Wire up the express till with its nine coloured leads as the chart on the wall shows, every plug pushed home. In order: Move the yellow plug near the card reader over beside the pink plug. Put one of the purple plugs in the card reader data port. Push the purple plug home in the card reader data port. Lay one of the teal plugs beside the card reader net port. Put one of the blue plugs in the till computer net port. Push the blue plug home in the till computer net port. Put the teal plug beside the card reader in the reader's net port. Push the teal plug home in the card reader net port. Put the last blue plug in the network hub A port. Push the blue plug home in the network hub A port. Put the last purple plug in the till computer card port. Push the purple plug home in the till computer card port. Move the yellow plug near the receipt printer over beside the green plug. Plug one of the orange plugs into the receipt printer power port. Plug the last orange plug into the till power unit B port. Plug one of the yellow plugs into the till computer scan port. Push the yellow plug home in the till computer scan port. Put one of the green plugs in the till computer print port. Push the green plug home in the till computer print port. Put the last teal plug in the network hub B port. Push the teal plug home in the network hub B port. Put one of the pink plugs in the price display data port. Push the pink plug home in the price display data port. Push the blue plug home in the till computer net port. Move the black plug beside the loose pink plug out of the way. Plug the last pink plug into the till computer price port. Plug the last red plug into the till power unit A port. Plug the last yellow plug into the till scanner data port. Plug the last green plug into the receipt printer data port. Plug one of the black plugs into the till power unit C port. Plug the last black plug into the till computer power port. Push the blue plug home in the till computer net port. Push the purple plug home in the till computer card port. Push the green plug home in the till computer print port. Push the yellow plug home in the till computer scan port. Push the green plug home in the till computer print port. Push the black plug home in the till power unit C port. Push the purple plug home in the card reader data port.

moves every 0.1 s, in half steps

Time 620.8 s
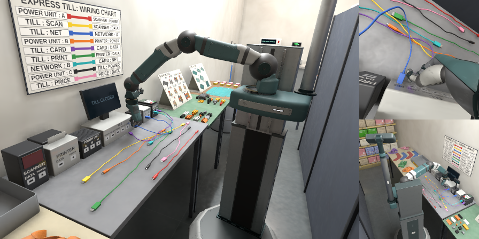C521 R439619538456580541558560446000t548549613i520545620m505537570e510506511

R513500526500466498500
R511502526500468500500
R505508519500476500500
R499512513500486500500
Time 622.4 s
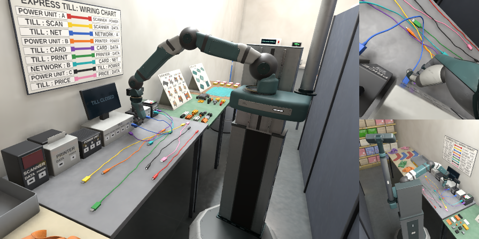C521 R441618543448580530569560460000t547549613i520545620m505537570e512502515

R520492489500502500500
R512494483500512500500
R500500477500522500500
R486506468500532500500
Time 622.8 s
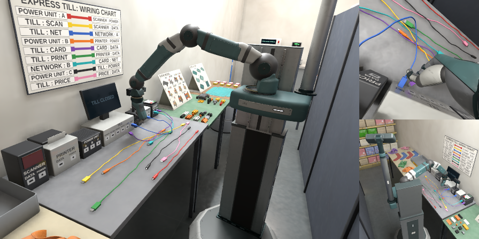C521 R443617539452580536564560452000t547549613i520545620m505537570e512499513

R476508463500540500500
R474510461500544500500
R474510461500544500500
R477510467500540500500
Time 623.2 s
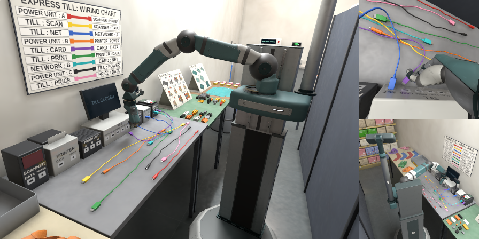C521 R438619531466580549545560434000t547549613i520545620m505537570e509506508

R481508472500532500500
R488504484500520500500
hold
hold
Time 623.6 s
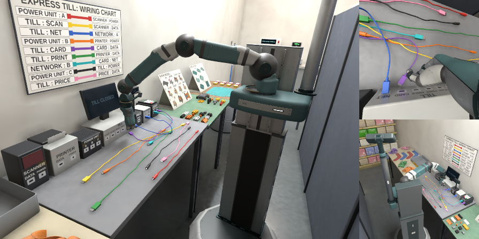C521 R436620528473580553537560429000t547549613i520545620m505537570e508510506

hold
Rt501504502
Rt506504500
Rt506504499
hold
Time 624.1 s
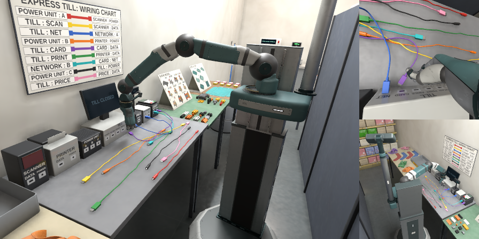C521 R436620528472580553537560429000t552552614i520545620m505537570e508510506

hold
hold
hold
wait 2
R496512509500496500500
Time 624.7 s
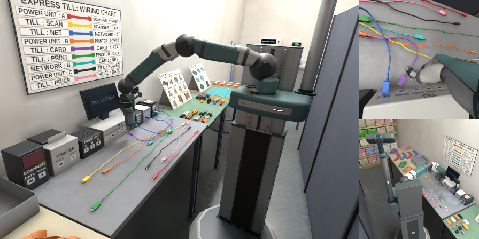C521 R436620528472580553537560429000t554553613i520545620m505537570e508510506

R491524521500494502500
R486534528500492502500
R484534529500492500500
R489536523500494500500
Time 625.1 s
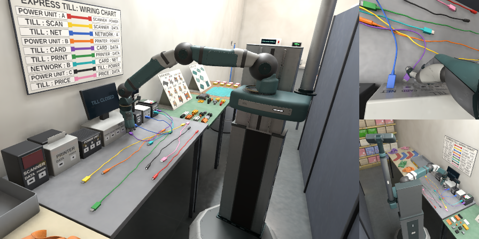C521 R433627534469580552541560432000t554553613i520545620m505537570e507518508

R494532516500496500500
R496528507
R499522502
R500512500
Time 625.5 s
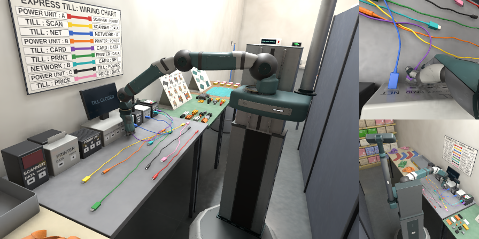C521 R433632536468580551542560432000t554553613i520545620m505537570e507526509

hold
hold
R502502501t500498501
R505502503
Rt500497501
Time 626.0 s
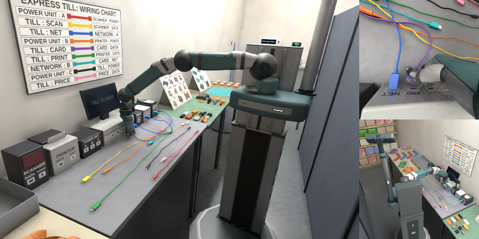C521 R433633536468580551542560432000t554552613i520545620m505537570e507526510

Rt500496501
hold
Rt500499500
Rt493501502
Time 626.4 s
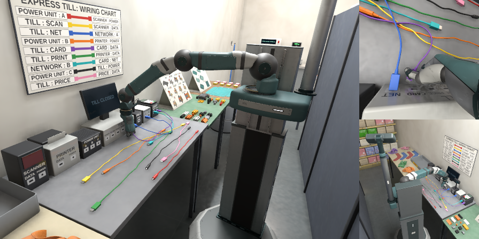C521 R433633536468580551542560432000t554549614i520545620m505537570e507526510

Rt493502502
Rt493502502
Rt493501502
Rt493499502
Rt493497503i500499499
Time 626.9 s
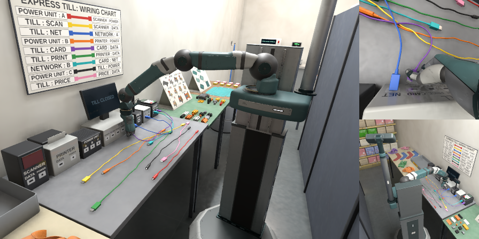C521 R433633536468580551542560432000t549549616i520546620m505537570e507526510

Rt493496503
Rt493496503i500498499
hold
hold
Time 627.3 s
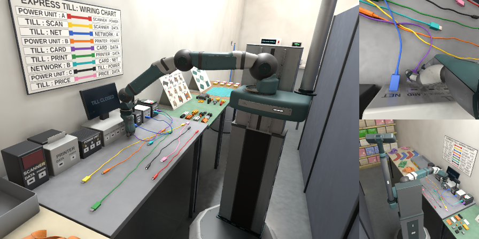C521 R434633536469580551542560432000t549546617i520544619m505537570e507526510

R501492496
R504480493
R505468495500498500500
R506462499500494500500
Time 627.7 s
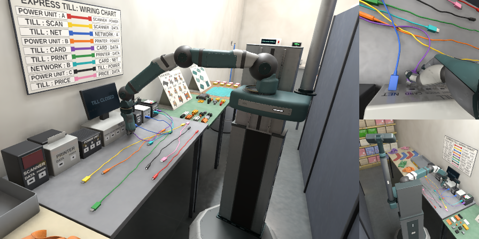C521 R434629535468580551542560432000t549545617i520544619m505537570e507521509

R510458506500488502500
R516456513500480502500
R518460516500476500500
R517470518500474500500
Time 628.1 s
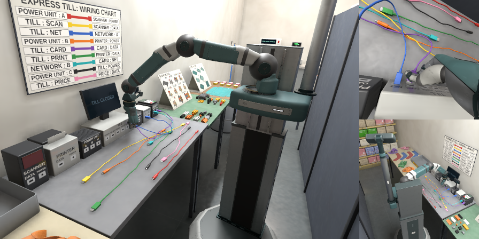C521 R437620537461579547550561439000t548545617i520543619m505537570e509509510

R516484521500472502500
R514496521500470502500
R514502521502468501500
R512504522502470501500
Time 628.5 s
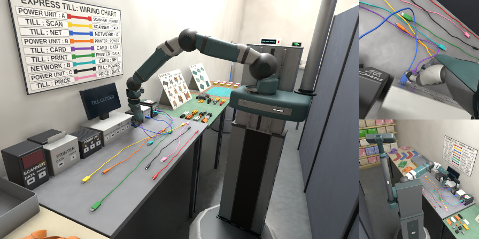C521 R439619541450578537562562452000t548545617i520543619m505537570e511504513

R506508515502478501500
R499510511500488500500
R499508504500494500500
R499502502
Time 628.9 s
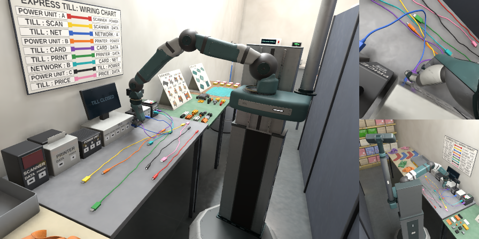C521 R440620543446578532566563459000t548545617i520543619m505537570e512504515

hold
R500500500
R500502500500502500500i500503501
R500504500500506500500t496499501
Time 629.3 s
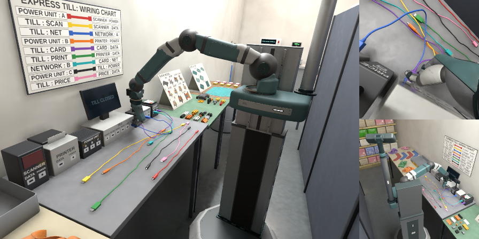C521 R439621543445577532566563459000t548545617i520544619m505537570e511504515

R500506500500510500500i501503502
R500506500500510500500i501503501
R500508500500506500500i500501501
R500508500t496500502i500499500
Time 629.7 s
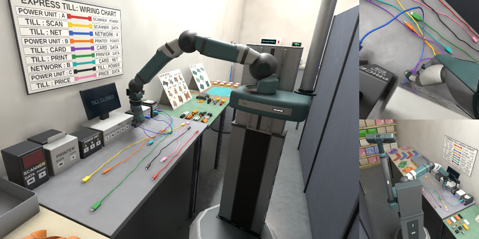C521 R439622544447577535563563455000t549544617i521546620m505537570e511506515

R500508500500502498500
R500508500
R498510500500500500500
R499510502
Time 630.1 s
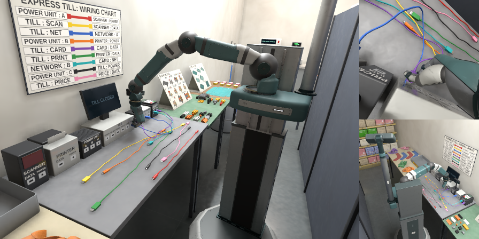C521 R440623543448578535563563455000t550542618i520543619m505537570e511507515

R499510502
R499510502
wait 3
Ri500502501
Rt496503500
hold
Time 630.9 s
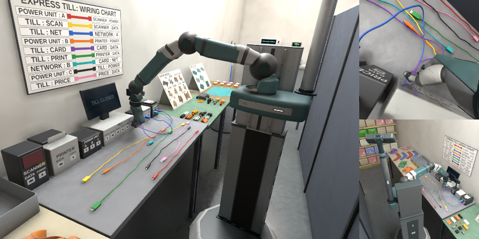C521 R440623544448578535563563455000t550542618i520542618m505537570e511507515

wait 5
R500500500
R502494500
R504494499
hold
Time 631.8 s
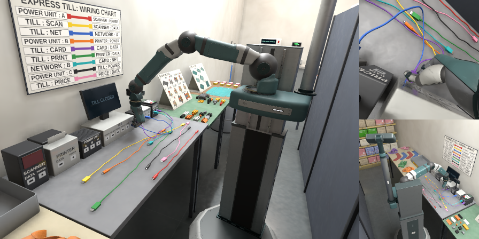C521 R440623543448578535563563455000t550543618i520544619m505537570e511506515

hold
hold
hold
hold
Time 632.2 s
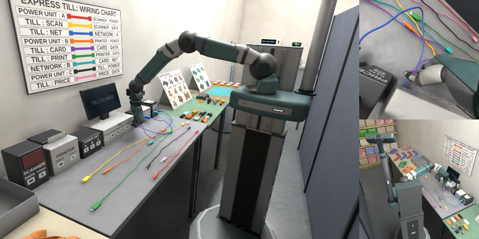C521 R440622543448578535563563455000t549543618i520544620m505537570e511506515

hold
Rt487513498i501501500
Rt487515497i501502500
Ri501503500
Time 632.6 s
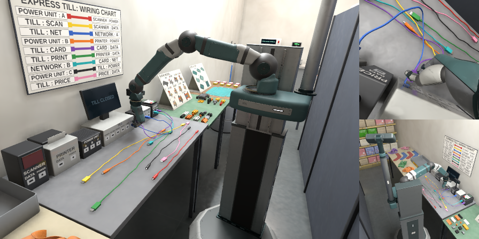C521 R440622543448578535563563455000t548546618i521546620m505537570e511506515

Rt488512498i501501499
Rt490508499i500499499
Rt490507500i500498499
hold
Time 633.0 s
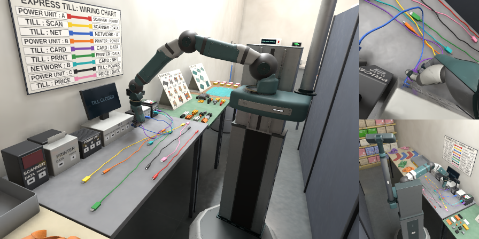C521 R440622543448578535563563455000t549547617i521548620m505537570e511506515

hold
hold
R500500500
R500498500
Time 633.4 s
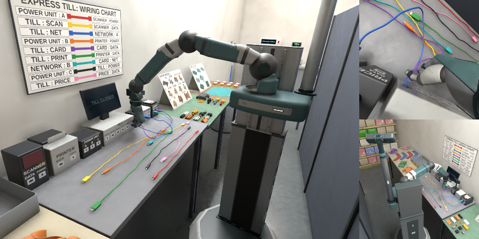C521 R440622543448578535563563455000t549547617i521548620m505537570e511506515

hold
R502498500
hold
R500500500
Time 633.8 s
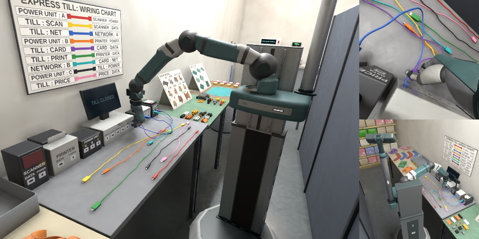C521 R440622543448578535563563455000t549548617i521549620m505537570e511505515

hold
Ri499493497
hold
hold
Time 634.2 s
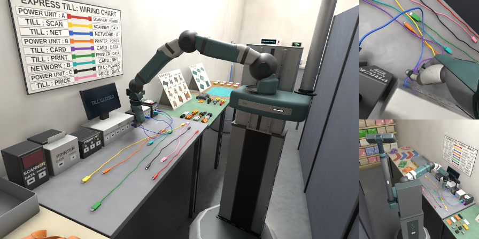C521 R440622543448578535563563455000t548548617i520548620m505537570e511505515

hold
Ri500496498
hold
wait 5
R500502500
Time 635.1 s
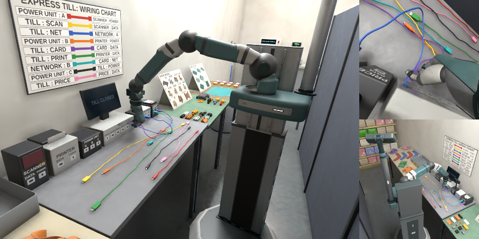C521 R440622543448578535563563455000t548548617i520547620m505537570e511505515

hold
hold
hold
Rt484508499
Rt484507500
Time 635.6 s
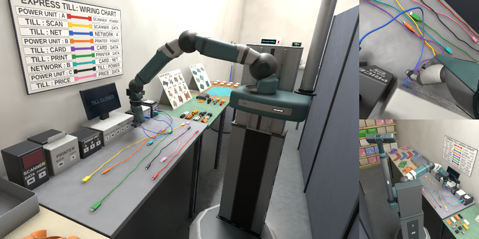C521 R440622543448578535563563455000t548548617i520547620m505537570e511506515

hold
Rt485508500
hold
hold
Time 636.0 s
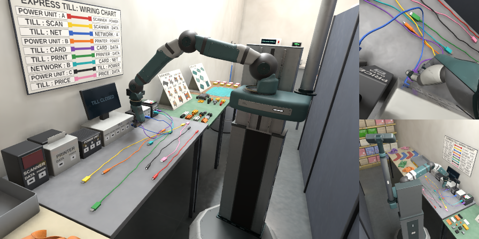C521 R440622543448578535563563455000t547548618i520547620m505537570e511506515

hold
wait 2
Ri501498500
hold
Ri500497499
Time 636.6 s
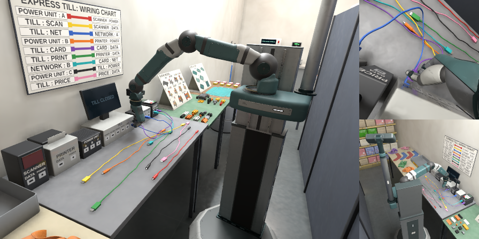C521 R440622543448578535563563455000t547547618i520549621m505537570e511506515

Ri500495498
Rt487508500i500496498
hold
hold
